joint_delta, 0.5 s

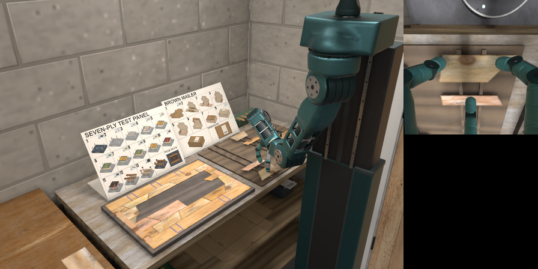R joints 117 22 83 -42 -105 -97, -172 -338 62, 0 0 -100, 85 -53 0, 80, tips 0 -48 153, 42 24 153, -42 24 152. Torso joints 725. Base. Camera 976 400 867, -63 -64 -44, -70 71 -3

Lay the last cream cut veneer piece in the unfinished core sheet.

R503485461509543534500t500500500i500500500m501500500 B500500500
